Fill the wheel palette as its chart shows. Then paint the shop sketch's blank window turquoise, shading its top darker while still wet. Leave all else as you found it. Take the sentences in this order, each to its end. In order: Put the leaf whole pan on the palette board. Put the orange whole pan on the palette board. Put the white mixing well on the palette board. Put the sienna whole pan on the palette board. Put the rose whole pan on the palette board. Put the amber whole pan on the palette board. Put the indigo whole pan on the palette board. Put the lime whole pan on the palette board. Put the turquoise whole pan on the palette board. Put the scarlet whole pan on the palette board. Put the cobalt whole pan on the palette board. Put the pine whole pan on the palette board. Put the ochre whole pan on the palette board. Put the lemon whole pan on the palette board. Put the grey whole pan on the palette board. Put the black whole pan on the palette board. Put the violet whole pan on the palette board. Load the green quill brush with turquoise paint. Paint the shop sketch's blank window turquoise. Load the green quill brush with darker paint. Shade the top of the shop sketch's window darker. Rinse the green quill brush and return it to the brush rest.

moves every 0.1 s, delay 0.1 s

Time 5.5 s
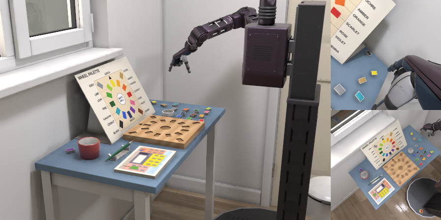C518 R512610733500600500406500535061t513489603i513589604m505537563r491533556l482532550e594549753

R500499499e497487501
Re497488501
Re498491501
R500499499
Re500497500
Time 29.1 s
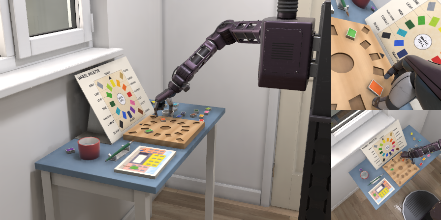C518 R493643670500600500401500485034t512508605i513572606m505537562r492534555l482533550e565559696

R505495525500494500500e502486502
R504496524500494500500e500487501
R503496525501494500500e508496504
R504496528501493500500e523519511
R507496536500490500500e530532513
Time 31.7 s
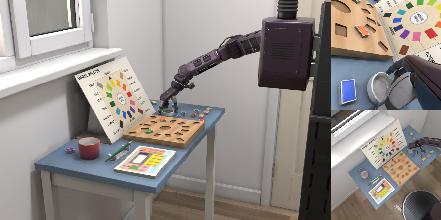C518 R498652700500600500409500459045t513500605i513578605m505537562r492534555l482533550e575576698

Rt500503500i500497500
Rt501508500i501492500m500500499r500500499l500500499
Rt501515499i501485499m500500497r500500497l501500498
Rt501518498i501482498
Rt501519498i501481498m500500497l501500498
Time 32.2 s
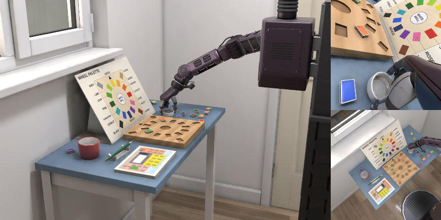C518 R498652700500600500409500459033t513508605i513571605m505537560r492534554l482533549e575576698

Rt501519497i502481497m500500497r500500498l501500498
Rr500500498
Rm500500497r500500498l500500498
hold
R500495498m500500498r500500498l500500498
R500488497m500500498r500500498
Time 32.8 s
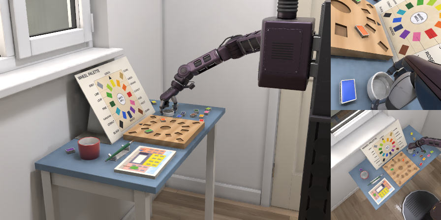C518 R498652700500600500409500459033t513508604i513570605m505537556r492534551l483533546e575576698

R500479491
R499472482e504473509
R499471467m500501499r500501499l500501499
R498475451
R497483439
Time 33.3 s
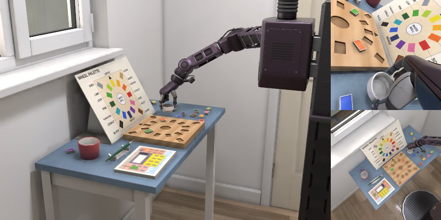C518 R498642694500600500409500459033t512508604i513570605m505537554r492534549l482533544e576566701

R497491433e478476492
R497499434t502519498r499501499l500501499e479493490
R497505435499500499500
R497508443
R497509453
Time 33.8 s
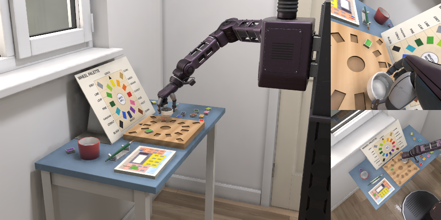C518 R497639663500600500409500458033t513508604i513570605m505538553r492535547l482534543e567558698

R498510465
R499511476
R500508486
R500504494500500501500
hold
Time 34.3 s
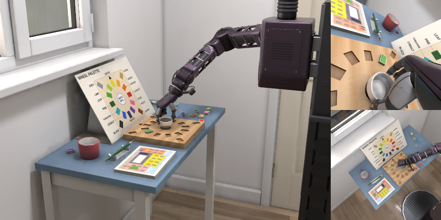C518 R496644647501600500409500459033t513508604i513570605m505538553r491535547l482535543e562567693

hold
hold
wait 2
R500501500
R500503500
R501505499
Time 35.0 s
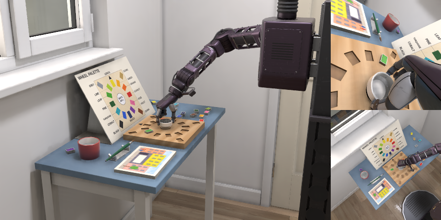C518 R496644647500600500409500459033t513508604i513570605m505538553r491535547l482535543e562567693

R501505499
R500504499
hold
hold
Rt501517498i500485498r500501500
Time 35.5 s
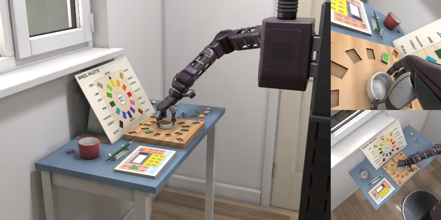C518 R496646647500600500409500459033t513508604i513570605m505538553r491535547l482535543e562569693

Rt501507500i500494500
Rt500499500i500501500r500499500
Rt500497500i501503500r500499500
Rt500495500i501504500
Rt500492500i500508500m500499503r500500502l500500502
Rt500494500i500506500m500500505r500499503l500499502
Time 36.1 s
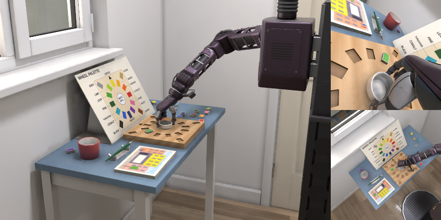C518 R496646647500600500409500459038t513505604i513573605m505538553r492535547l482535543e562569693

Rt499497500i499503500m500500505l500498505
Rm500500505r500499505l500500503
R501499499t500501500m500499504l500500502
R501498499m500499504l500500501
R500489499r500500502l500500501
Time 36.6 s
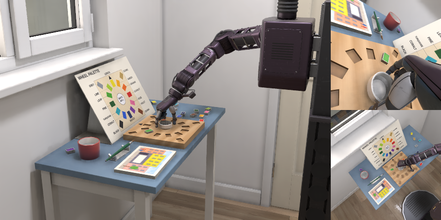C518 R496646647500600500409500459046t513499604i513578605m505537561r492533553l482534547e562569693

R500478500t500503500i500496500r500500502l501499503
R505478507t500506500i500497500
R512486517501499500500t500507501i500493501m500500499r500501500l501500501e513483511
R522495532500494500500t500504500i500495500m501500500e521480515
R530499545500489499500t500503500m501500500e529479518
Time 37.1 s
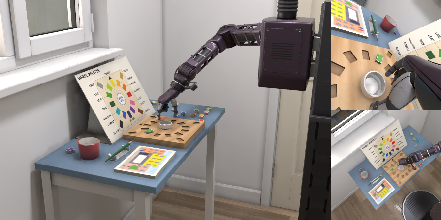C518 R499639652500600500410500457037t513505605i513573606m505536562r492534555l482533550e565563696

R532502549500488500500i500497500m500500501e537488519
R530503547500488500500t500502500i500497500r500500501e544509517
R530505547500487500500t500503500
R533507550500485500500t500499500i500499500
R534509552500485500500t500508499i500492499m500500498r500500499
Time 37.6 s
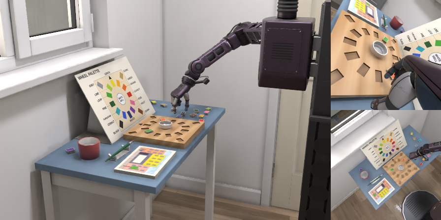C518 R513641676500600500420500440031t513509605i513568605m505536563r492534556l482533550e584562705

R533510550500485500500t500501500i500499500m500500499r500499500
R529510544500485500500t500502500i500501500
R521511532500487500500m500500501
R512510519501490500500
R505506508r500501500
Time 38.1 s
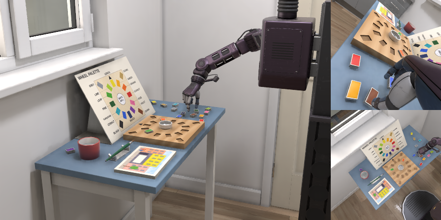C518 R527646698500600499436499423028t513511605i513567605m505536562r492533556l482533550e596569706

R502502502501498500500
hold
hold
R500506499
R500512499
R500515499e492506498
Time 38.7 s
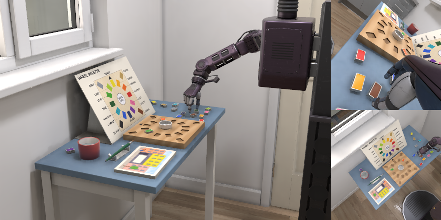C518 R528648699500600500439500421028t513511605i513567605m505536563r492534556l482533550e595571706

R500513499
R500508499
hold
hold
Rt500506500i500494500
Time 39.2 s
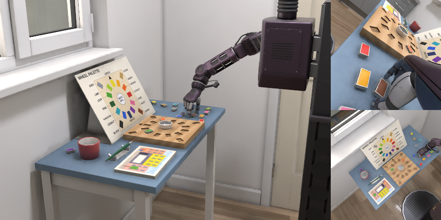C518 R528653699500600500439500421028t513511605i513567605m505536563r492534556l482533550e593573705

Rt500512500i500488500
Rt500503500i500495500
Rt500507499i500494499m500500499r500500499
Rt500510498i501490498m500500497r500500497l500500498
Rt501514497i502488497
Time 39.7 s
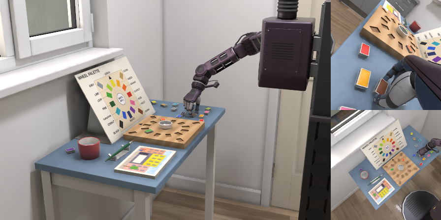C518 R528653699500600500439500421018t513518605i513560605m505536562r492534556l482533550e593573705

Rt501512497m500500497
Rt501512497i501488497m500500497r500500498l501500498
Ri501488497r500500498
Rm500500497r500500498l500500498
hold
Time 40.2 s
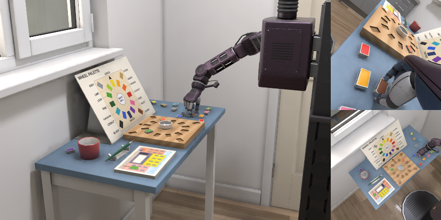C518 R528653699500600500439500421015t513520604i513559605m505537558r492534552l483533547e593573705

Rm500500497r500500498l500500498
R500496498
R500490497500501500500
R500483491500504500500m500501498r500501498l500501499
R500478480500510500500
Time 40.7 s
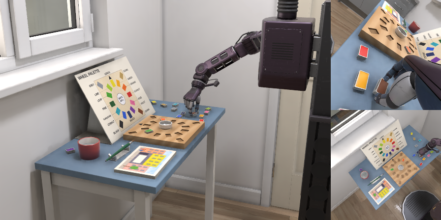C518 R528652699500600500439500421015t513520604i513559605m505537554r492534549l482533544e594572705

R500478465500514500500
R501481452500516500500
R501487445500515500500r499501499l500501499
R501494447499514500500
R501498451499513500500
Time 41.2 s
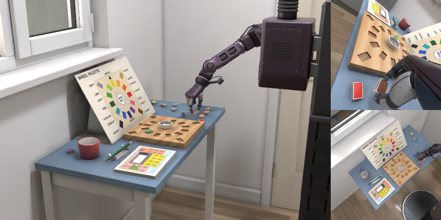C518 R528643679500600501422501438015t513520604i513559605m505538553r492535548l482535543e600564708

R501502457499514500500
R501505464499515500500
R500507475500514500500
R499507485500511501500
R499505492
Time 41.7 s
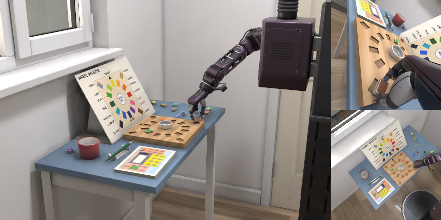C518 R529645662501600500410501457015t513520604i513559605m505538553r491536547l482535543e597568707

hold
R500500499500501500500
hold
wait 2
R500501500
R500502500500501500500
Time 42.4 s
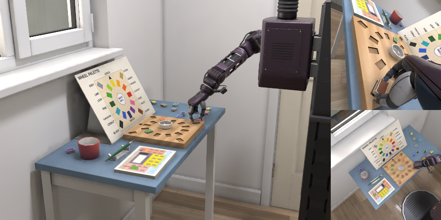C518 R529646661500600500408500461015t513520604i513559605m505538553r491536547l482535543e597571706

R500504500
R500505499
R500505499
R500504499
hold
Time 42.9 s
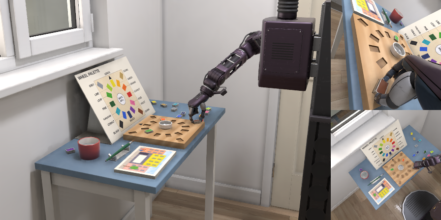C518 R529647661500600500408500462015t513520604i513559605m505538553r491536547l482535543e597572706

hold
Rt501507499i500493499
Rt500501500i500499500
Rt500498500i500502500
Rt500496500i501504500
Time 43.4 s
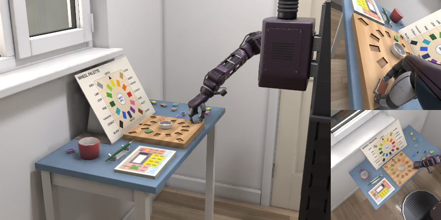C518 R529648661500600500408500462017t513519604i512559605m505538553r491536547l482535543e597572706

Rt500494500i500506500m500500502r500500501l500499501
Rt500493500i500507500m500499505r500498503
Rt500493500i500506500m500498506r500499505l500498504
Ri500505500m500499506r500499503l500499503
Rt500497500m500500505r500500502l501499505
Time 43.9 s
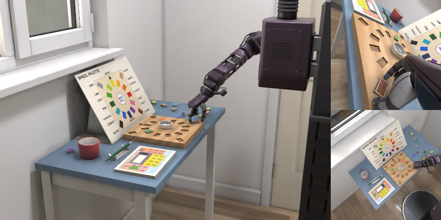C518 R529648661500600500408500462026t512513604i513566605m505536557r491534550l481534544e597572706

Rr500500502
R499497499l501500503
R500490499t500503500i500498500r500500503
R501486502t501509500i501492500m500500499r500500501l501500500
R504487510500501500500t501513499i501487499m500500497r500500498l500500498
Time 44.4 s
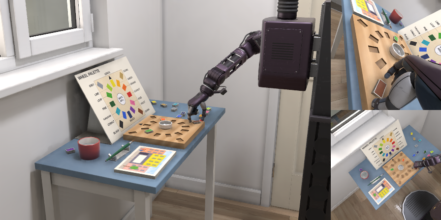C518 R529646661500600500408500462028t512512604i513567605m505536562r491534554l482533550e597572706

R507491522500505500500t500501500i500499500m500500501r500500501l500500501
R512494536500513500500t500503500i500497500m500500501r500500501l500500501
R516497547501519500500t499497501i499503501m500500502
R518499551501522500500r500500501
R518501552500523500500
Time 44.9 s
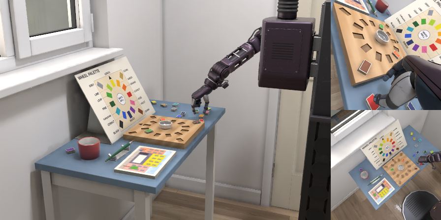C518 R534642677500600500402500480018t513518605i513561605m505536562r491534555l482533550e608567707

R517502553500523500500t500499500
R517504551500523500500
R516506547500523499500
R513508539501522500500
R509509528501519500500
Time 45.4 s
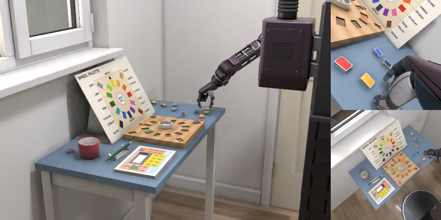C518 R542644702500600499402500519020t512516605i513562606m505536562r491534555l482533550e619563707

R505508516501513500500
R502505507500507500500
hold
hold
R500499499
